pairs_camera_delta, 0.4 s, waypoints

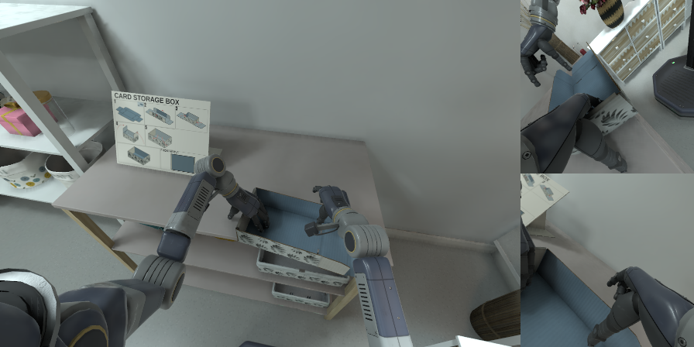R 178 96 686, -12 31 94, -2 -95 31, 67, tips 15 -12 123, 16 93 127, 6 46 77, -10 40 66, -21 39 59. L -48 165 740, -4 68 73, -94 -28 21, 96, tips 15 12 123, 21 -105 124, 4 -116 123, -13 -107 121, -28 -104 102. Base. Camera 1463, 0 -70 -72

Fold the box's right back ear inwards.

R: position x=+83 y=-53 z=+18 rotation rx=+1.3 ry=-3.2 rz=-0.6 grip=+5 thumb thumb_x=+0 thumb_y=+0 thumb_z=+0 index index_x=-1 index_y=+12 index_z=-3 middle middle_x=+0 middle_y=-1 middle_z=-1 ring ring_x=+0 ring_y=+0 ring_z=+0 little little_x=+1 little_y=+1 little_z=-1 | L: position x=+0 y=+8 z=+5 rotation rx=-0.2 ry=-1.3 rz=+1.5 grip=-1 thumb thumb_x=+0 thumb_y=+0 thumb_z=+0 index index_x=+0 index_y=+0 index_z=+0 middle middle_x=-1 middle_y=+2 middle_z=+2 ring ring_x=+0 ring_y=+0 ring_z=+0 little little_x=+0 little_y=+1 little_z=+0
